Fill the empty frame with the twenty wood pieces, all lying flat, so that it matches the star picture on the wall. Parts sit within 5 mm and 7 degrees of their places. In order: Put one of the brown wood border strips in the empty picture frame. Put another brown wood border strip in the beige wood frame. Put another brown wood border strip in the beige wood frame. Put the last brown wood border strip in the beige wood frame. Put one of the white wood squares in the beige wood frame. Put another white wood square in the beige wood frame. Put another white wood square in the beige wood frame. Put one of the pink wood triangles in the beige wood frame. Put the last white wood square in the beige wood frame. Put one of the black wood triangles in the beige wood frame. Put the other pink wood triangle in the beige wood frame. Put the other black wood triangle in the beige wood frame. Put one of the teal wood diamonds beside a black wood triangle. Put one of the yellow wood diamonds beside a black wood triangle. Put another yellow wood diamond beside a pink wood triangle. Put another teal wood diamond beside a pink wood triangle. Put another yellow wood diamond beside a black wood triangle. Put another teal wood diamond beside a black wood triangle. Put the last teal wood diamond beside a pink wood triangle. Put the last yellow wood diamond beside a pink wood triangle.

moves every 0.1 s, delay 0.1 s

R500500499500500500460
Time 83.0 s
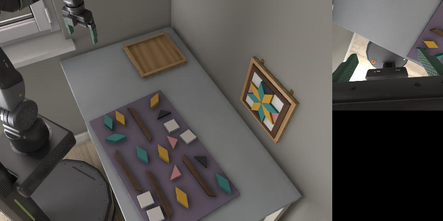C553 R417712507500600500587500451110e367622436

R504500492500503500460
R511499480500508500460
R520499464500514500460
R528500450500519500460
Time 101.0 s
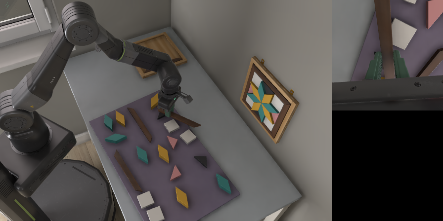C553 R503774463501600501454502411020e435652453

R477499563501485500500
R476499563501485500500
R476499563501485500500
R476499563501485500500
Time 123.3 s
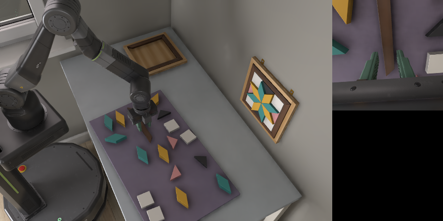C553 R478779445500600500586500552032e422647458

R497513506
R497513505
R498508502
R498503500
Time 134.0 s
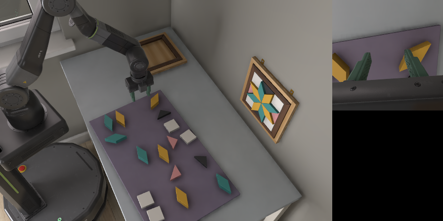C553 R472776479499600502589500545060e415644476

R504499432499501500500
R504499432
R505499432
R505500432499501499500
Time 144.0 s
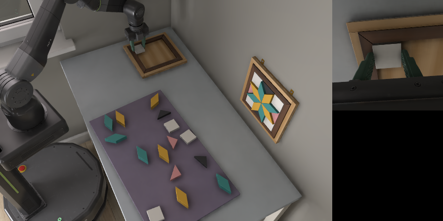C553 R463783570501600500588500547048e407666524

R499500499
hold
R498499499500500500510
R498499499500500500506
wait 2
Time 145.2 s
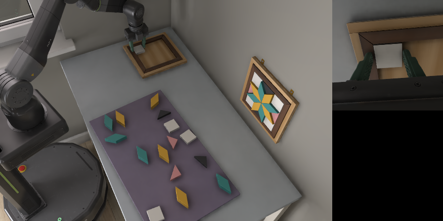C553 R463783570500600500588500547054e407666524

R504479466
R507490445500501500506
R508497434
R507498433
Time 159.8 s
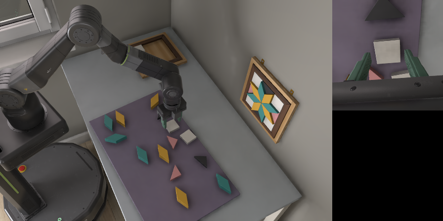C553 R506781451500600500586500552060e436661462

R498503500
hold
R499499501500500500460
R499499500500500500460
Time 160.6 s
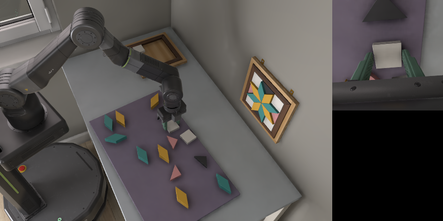C553 R506784450500600500586500552049e438663462

R499499500500500500490
R499499500500500500490
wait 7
R498499501
hold
hold
hold
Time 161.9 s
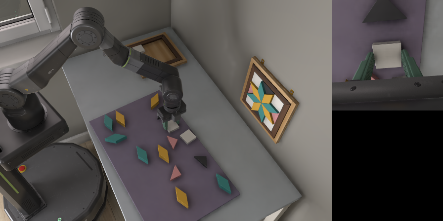C553 R506784451500600500586500552048e438663462

R498485502
R498473508
R495476531
R493487555
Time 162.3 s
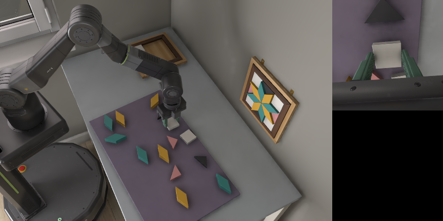C553 R506778452500600500586500552048e435660462

R492494568
R491498569500501500500
R491499568
R491499568501501500500
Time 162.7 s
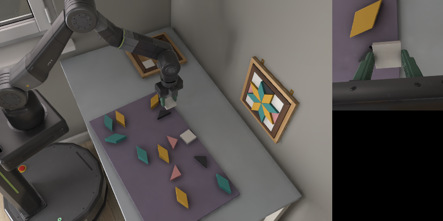C553 R502775479500600500586501551048e430658476

R491499568501501500500
R492499569500501500500
R492499569500501500500
R491499569501501499500
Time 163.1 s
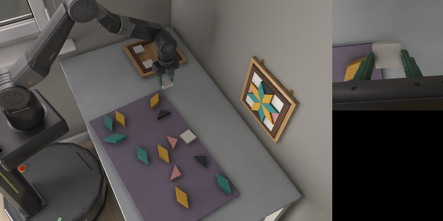C553 R499775508499600500587501550048e427660492

R491499568
R492499568501501500500
R492500568
R492499568500501500500
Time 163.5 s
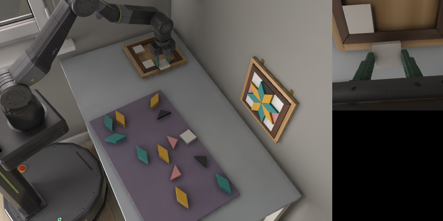C553 R495775538500600500587500549048e424666507

R491499568
R491499566501501500500
R493499559
R494500549501501500500
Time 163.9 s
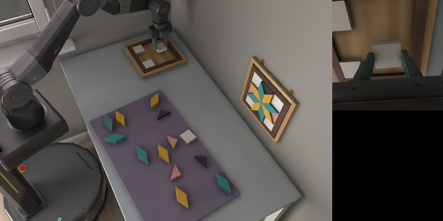C553 R492775568500600500588500547048e421678522

R496504533
R497506518
R499504506
R500500501
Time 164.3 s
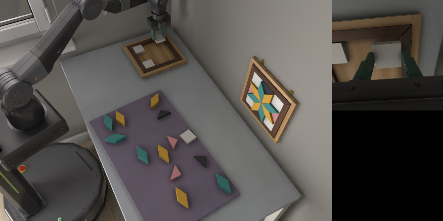C553 R490777584499600500589500547048e420689530

hold
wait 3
R500500498
hold
R500499499
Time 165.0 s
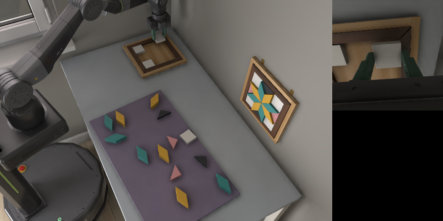C553 R490777584500600500588500547048e420689530

hold
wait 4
R499504497
R499508495
R500510495
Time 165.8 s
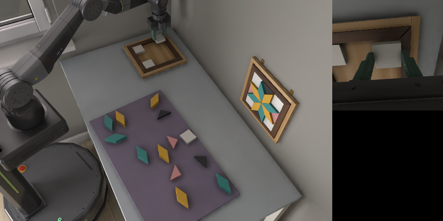C553 R490778584500600500588500547048e420690530

R500509498
R500508502
R500505504
R500502502
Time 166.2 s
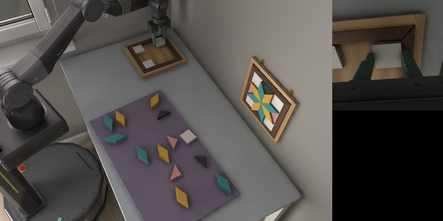C553 R490782583499600500589500547048e421691530

hold
hold
R499499499500500500510
R499499500500500500506
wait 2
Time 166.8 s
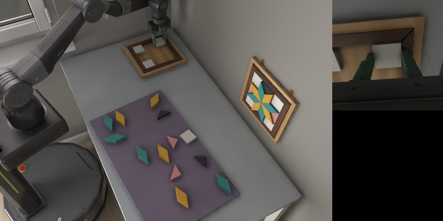C553 R490783584500600500588500547048e421693531

hold
hold
hold
hold
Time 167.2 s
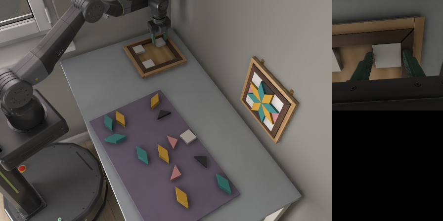C553 R490783584500600500588500547054e421693531

R500499499
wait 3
R500487495
R500477487500501500500
R503479465500504500500
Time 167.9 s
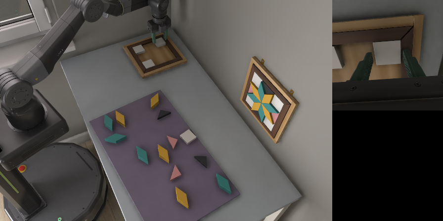C553 R491780583500600500589500546054e421691530

R505490443500506500491
R506496432500508500500
R506498432500508500500
R506499433500508500500
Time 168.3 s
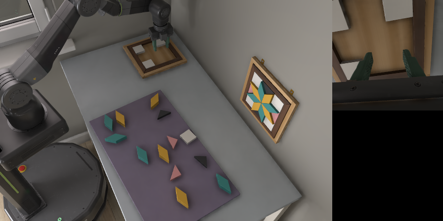C553 R493776559500600501593500538054e422676519

R506499433500508500500
R506499432499507500500
R506499432499507500500
R506499433499508500500
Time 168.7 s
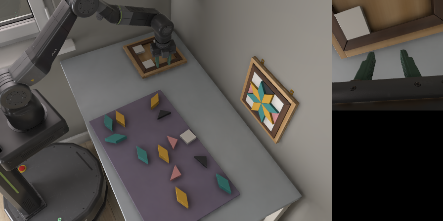C553 R496776529500600501596500527045e425665504

R505499433499508500500
R505499433500508500500
R506499433500508500500
R506499433499508500500
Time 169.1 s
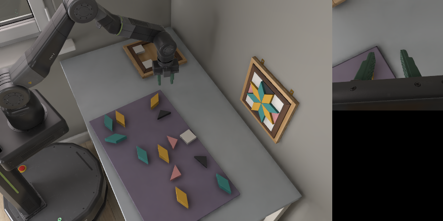C553 R499776500500600501599500515045e428659489

R506499433499507500500
R505499433499507500500
R505499433499508500500
R506499433500508499500
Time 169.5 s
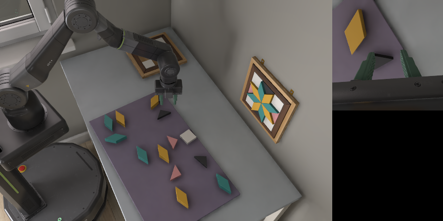C553 R503776471500600501600500504045e431658474

R506500433500508499500
R505499433499508500500
R505499434499508500500
R506499433499508500500
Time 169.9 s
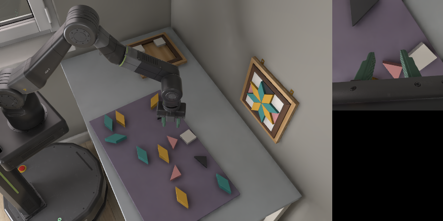C553 R506776442500600501600500491045e434659458

R506499433500507500500
R506499433500507500500
R505499435499508500500
R504501442499507500500
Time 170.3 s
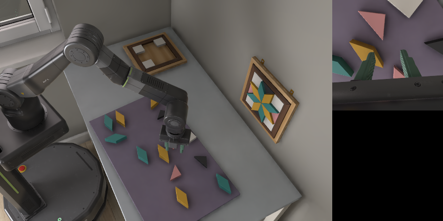C553 R509776412500600501598501480045e438664443

R504503452499506499500
R502506469500504499500
R500508484500502500500
R499505494
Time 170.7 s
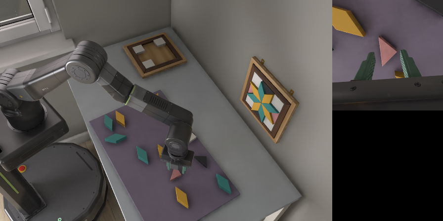C553 R511778395500600501596500473045e440671431

hold
R500499500
hold
hold
hold
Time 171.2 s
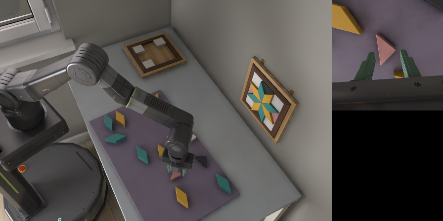C553 R511779394500600500596500472045e441672430

hold
R498499501
R498499502
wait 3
R499508501
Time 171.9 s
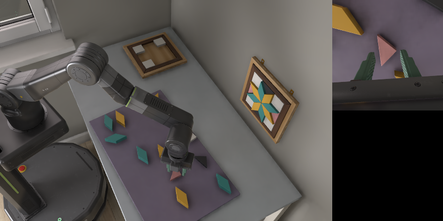C553 R511779394500600500596500472045e441672431

R499515501500500500460
R499512501500500500460
R499503501500500499460
hold
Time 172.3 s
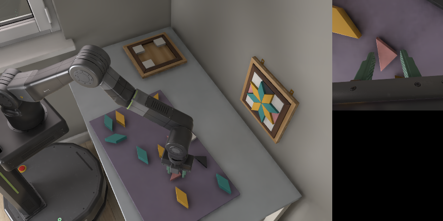C553 R511784394500600500596500472045e442674430

R499499500500500500460
R499499500500500500490
R499499500500500500490
R499499500500500500490
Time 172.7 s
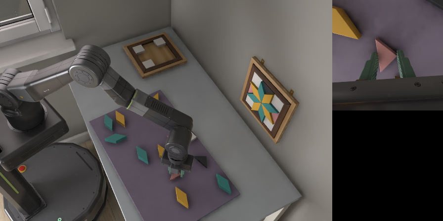C553 R511784394500600500596500472033e442674430

hold
hold
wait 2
R499485502
R498474508500501500500
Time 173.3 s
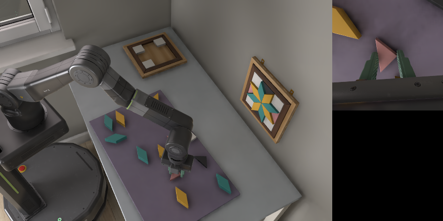C553 R511783394500600501596500472033e442674430

R493476530500504500500
R489487552500507500500
R488493564499508500500
R487497566500508500500
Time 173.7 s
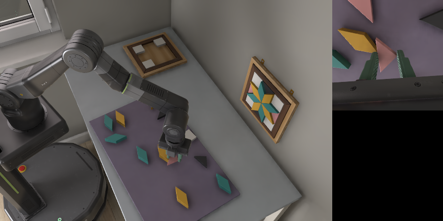C553 R508775410500600500594500466033e438665438

R487499566501508500500
R487499565501508500500
R487499565500508500500
R487499565500508500500
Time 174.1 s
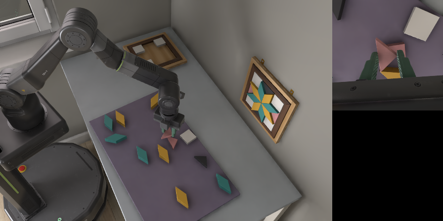C553 R503775439500600500589500454033e433658453

R487499565501508500500
R487499565501508500500
R487499565501508500500
R487499565501508500500
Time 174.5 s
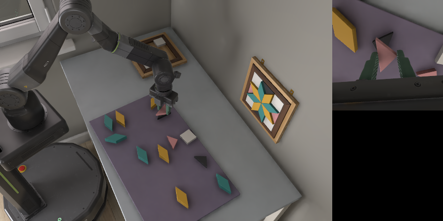C553 R497775467500600500583500444033e429654468

R487499565500508500500
R487499565500508500500
R487499565501508500500
R488499565501508500500
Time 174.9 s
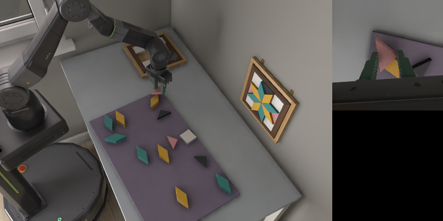C553 R492775495500600500575499434033e424654483

R488499565501508500500
R487499565501508500500
R487499565500508500500
R487499565500508500500
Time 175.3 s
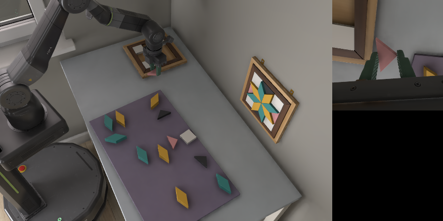C553 R486775524500600500566500425033e420656497

R487499565501508500500
R487499565501508500500
R488499565501508500500
R488500563501508500500
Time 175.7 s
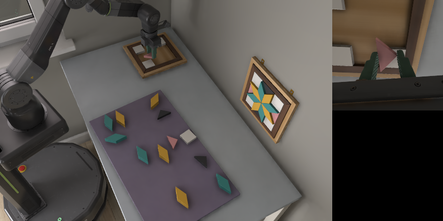C553 R481775552500600500557500418033e415662512

R489500556501507500500
R490500547500506500500
R493503531500504500500
R496506517501502500500
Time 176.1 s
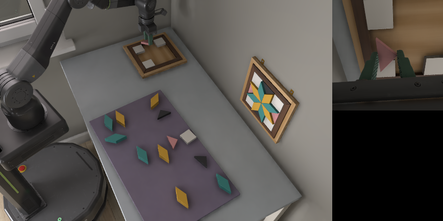C553 R476775575500600499548499412033e412671524

R499504506501501500500
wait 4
R500499499
R500499498
hold
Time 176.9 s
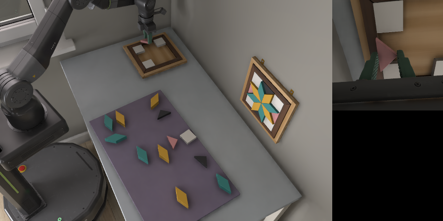C553 R476777578500600500547500412033e412674527

hold
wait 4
R501504498
R502509497
R502511498
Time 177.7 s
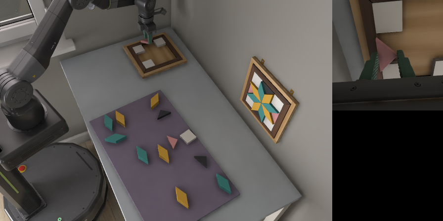C553 R476777578500600500547500412033e412674527

R500510499
R499507501
R498505502
R498503501
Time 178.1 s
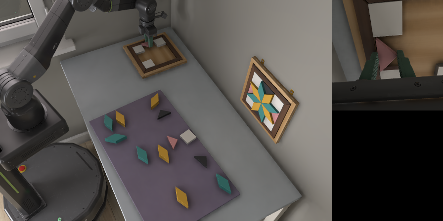C553 R477782578500600500547500412033e413677528

R499501500
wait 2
R499499499500500500510
R499499499500500500506
hold
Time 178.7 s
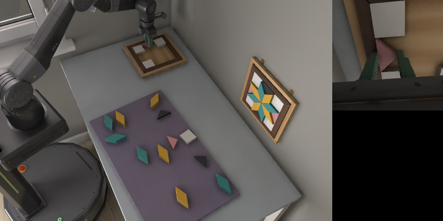C553 R476783578500600500547500412033e413678528

hold
hold
hold
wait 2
R501487495
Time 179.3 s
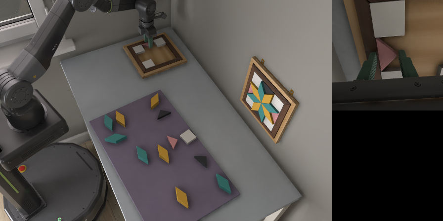C553 R476783578500600500547500412039e413677528

R504476487
R511479466500499499500
R517490445500498500521
R520497435500497500500
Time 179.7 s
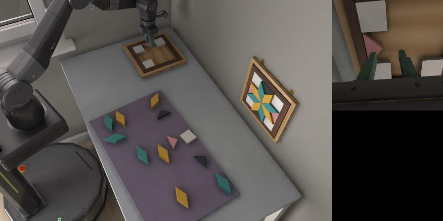C553 R480776568501600500548500412039e413671523

R520499434500497500500
R520499435500498500500
R520499435500498500500
R520499435500497500500
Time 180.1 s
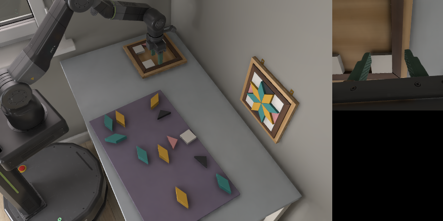C553 R489776540500600501551500414060e420664509

R520499435499497500500
R521499435499498500500
R521499435499498500500
R520500435500498500500
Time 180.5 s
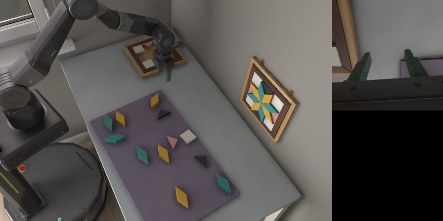C553 R499776512500600501554500416060e426661495

R519499435500497500500
R519499435499497499500
R520499435499498499500
R520499436499498500500
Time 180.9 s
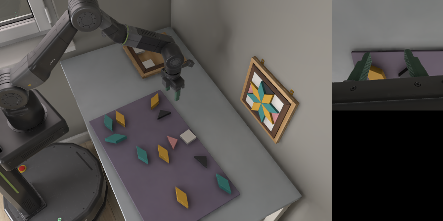C553 R508776483500600500558500418060e433661480

R520499435500498500500
R520499436500497500500
R519499437499497500500
R517501444499498499500
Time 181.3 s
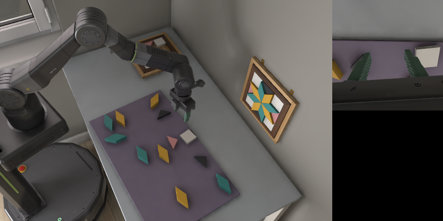C553 R517776455500600501561501421060e439666465

R514503453
R509506469500499500500
R504507484
R501505495
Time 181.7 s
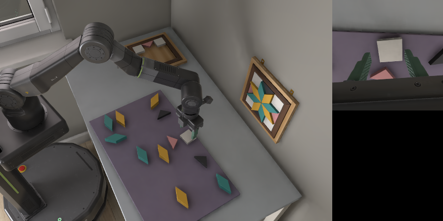C553 R523778438500600501562501422060e444672455

hold
hold
R498499500
hold
R499504500
